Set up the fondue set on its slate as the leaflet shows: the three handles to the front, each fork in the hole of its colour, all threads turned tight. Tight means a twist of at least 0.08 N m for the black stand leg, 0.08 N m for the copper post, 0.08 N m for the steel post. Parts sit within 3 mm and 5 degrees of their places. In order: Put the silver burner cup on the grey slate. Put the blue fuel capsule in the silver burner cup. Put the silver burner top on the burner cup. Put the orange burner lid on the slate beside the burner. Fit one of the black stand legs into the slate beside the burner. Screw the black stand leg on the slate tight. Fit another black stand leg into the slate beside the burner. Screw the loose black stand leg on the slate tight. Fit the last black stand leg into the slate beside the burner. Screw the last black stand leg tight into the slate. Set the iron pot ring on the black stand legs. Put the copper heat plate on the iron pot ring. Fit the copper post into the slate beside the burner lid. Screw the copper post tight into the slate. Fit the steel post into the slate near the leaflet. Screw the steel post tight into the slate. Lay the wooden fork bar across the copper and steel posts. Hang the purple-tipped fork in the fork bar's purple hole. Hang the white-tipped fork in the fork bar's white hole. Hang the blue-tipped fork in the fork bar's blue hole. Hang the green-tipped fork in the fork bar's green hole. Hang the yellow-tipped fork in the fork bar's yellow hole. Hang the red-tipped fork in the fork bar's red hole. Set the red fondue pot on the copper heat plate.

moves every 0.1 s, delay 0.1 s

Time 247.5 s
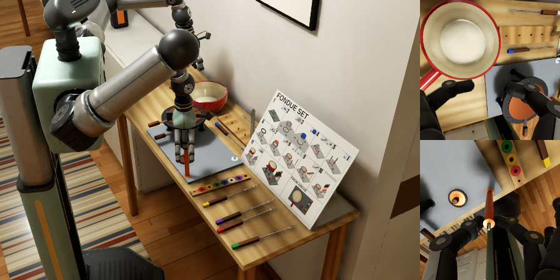C536 R475741582500600500492500400010t500484644i523588639m500512645r477587641e477624524 L484729696527594481536472411041t500530629i523398629m500472631r477401632e390667719

R500500500500558500500i500494503r500494503e508509486
R500500500500559500500i500494503r500496502
R499500500500559500500i500495503r500496502e507510486
R499500500500558500500
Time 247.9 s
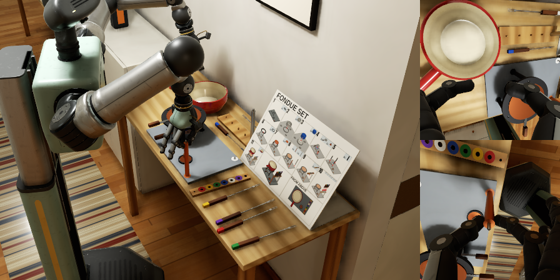C536 R475741582500600500419500442010t500484644i523582643m500512645r477581644e480628522 L484729696527594481536472411041t500530629i523398629m500472631r477401632e390667719

R499500500500558500500e506510487
R499500499500559500500
R499500499500558500500
R498500500500558500500e506510488
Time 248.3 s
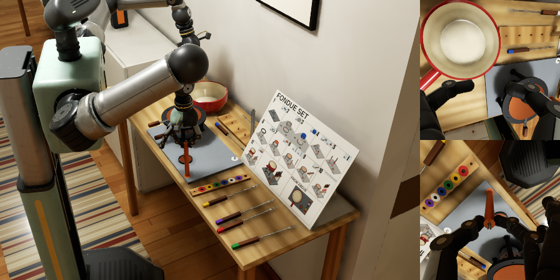C536 R475741582500600500403500525010t500485644i523578645m500512645r477578645e482633520 L484729696527594481536472411041t500530629i523398629m500472631r477401632e390667719

R498500500500558500500t500515493i500499500m500479490r500499500
R498500500500559501500e505509488
R498500500500558501500
R498500500500558500500
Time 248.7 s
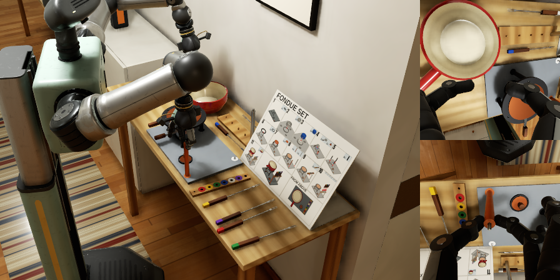C536 R476741582500600500458500591010t500485644i523577645m500512645r477577645e485637519 L484729696527594481536472411041t500530629i523398629m500472631r477401632e390667719

R498500500500557500500e504510488
R498500500500556500500
R498500500500545500500
R498500501500531500500
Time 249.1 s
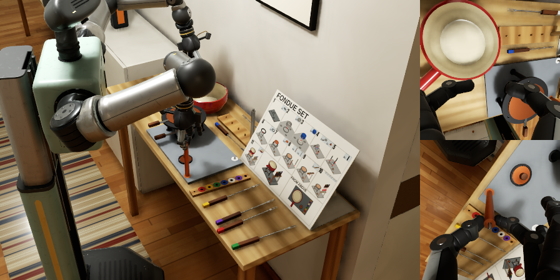C536 R476741582500600500531500595010t500485644i523577645m500512645r477577645e486641518 L484729696527594481536472411041t500530629i523398629m500472631r477401632e390667719

R498500501500516500500t500514494m500480491e501502490
hold
hold
hold
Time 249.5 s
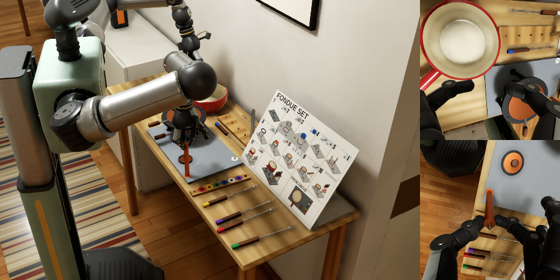C536 R476741582500600500566500576010t500485644i523577645m500513646r477577645e487642518 L484729696527594481536472411041t500530629i523398629m500472631r477401632e390667719

Rt500507497m500490496
R498499501500499500500t500501500m500499500
R498499501500489500500t500499500m500501500
R498500501499477500500
R498500501499462500500t500499499m500500499e497494492
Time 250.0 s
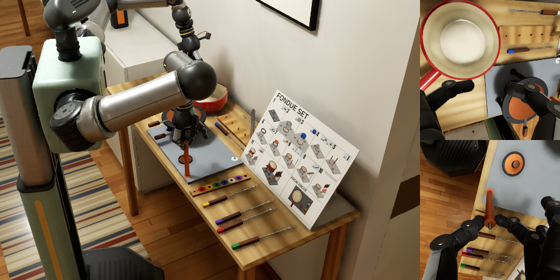C536 R476741582500600500560500580013t500484645i523577645m500515646r477577645e487642518 L484729696527594481536472411041t500530629i523398629m500472631r477401632e390667719

R498500502500449500500t500498500
R498500501500443500500t500498500m500500499
R499501500499443500500t500498500m500501500e496491493
R499501501499443500500t500499500
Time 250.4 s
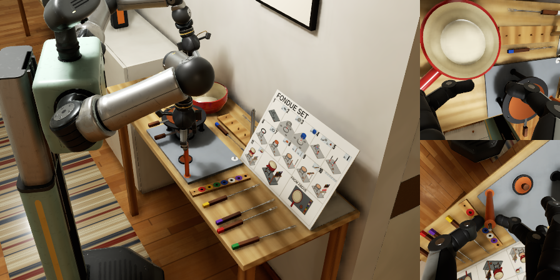C536 R475741582500600500506500600015t500483644i523577645m500515646r477577645e486639518 L484729696527594481536472411041t500530629i523398629m500472631r477401632e390667719

R499500501500443499500
R498500501500443499500e496491492
R499501500500443500500i500512494m500501500r500512494
R499501501499443500500t500499501i500514492m500502501r500517491e495491493
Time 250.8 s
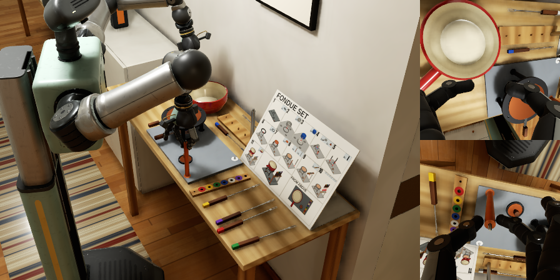C536 R475741582500600500421500562017t500481644i523577645m500516646r477577645e483634520 L484729696527594481536472411041t500530629i523398629m500472631r477401632e390667719

R499501501499444500500i500514492r500518489
R498500501500443499500i500513491r500513491
R499500501500442500500t500499500i500510493r500509493e495490493
R499500500500443500500i500509494r500507495
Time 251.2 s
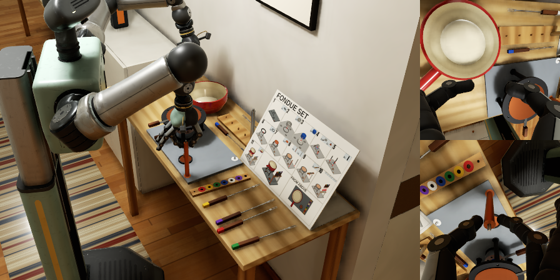C536 R475741582500600500402500480020t500480645i523593637m500518647r477595635e481631521 L484729696527594481536472411041t500530629i523398629m500472631r477401632e390668719

R499500501500442499500i500506495
R499501501500443499500r500502498e494491496
R500501501499443500500
R500500501499443500500r500502498
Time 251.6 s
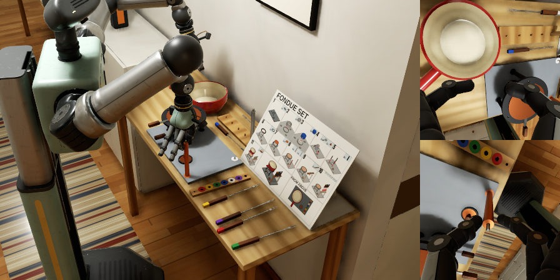C536 R475741582500600500451500413020t500480645i523601630m500518647r477601631e478626522 L484729696527594481536472411041t500530629i523398629m500472631r477401632e390667719

R499500501500443500500r500503497e494492495
R499500501500442500500
R499501501500443499500
R499501502500444499500e493492497
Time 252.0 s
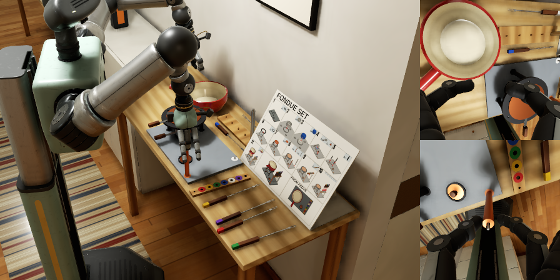C536 R475741581500600500524500403020t500480645i523602629m500518647r477600631e475622525 L484729696527594481536472411041t500530629i523398629m500472631r477401632e390667719

R499501502500445500500
R499500502500455500500
R499500501500469500500
R499500500500483500500
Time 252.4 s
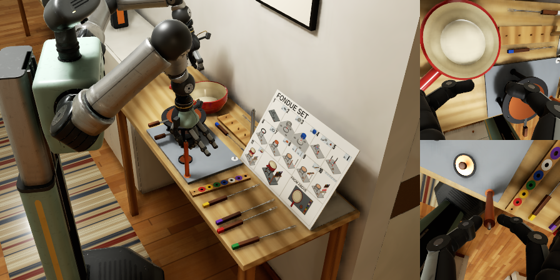C536 R476741582500600500587500451020t500480645i523602629m500518647r477601631e472619527 L484729696527594481536472411041t500530629i523398629m500472631r477401632e390667719

hold
hold
R499501502
Rt500502500m500498500r500502498
Rt500505500m500495500
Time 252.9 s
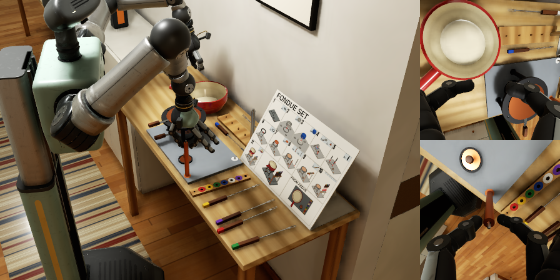C536 R476741582500600500596500471020t500480645i523602629m500518647r477601631e471618527 L484729696527594481536472411041t500530629i523398629m500472631r477401632e390667719

R499501502
Rt500501500m500498500
R499501501499502500500t500505498i500498502m500493497r500502498
R499501501499511500500t500509496i500496504m500485493r500499501e502500494
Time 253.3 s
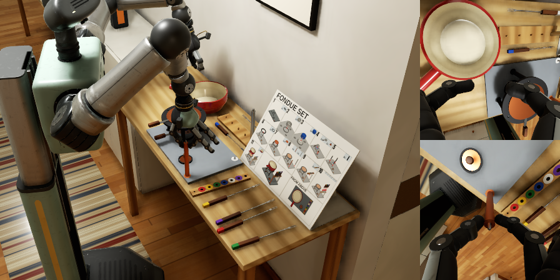C536 R476741582500600500595500470014t500483645i523602629m500515647r477600632e471618527 L484729696527594481536472411041t500530629i523398629m500472631r477401632e390667719

R499501501500523499500t500512495i500494505m500482492r500495504
R499500501500539499500t500513494i500494505m500481491r500493505
R499500501500551500500t500515494i500494505m500479490r500493505
R499500501500556500500i500493505r500493505e509509485
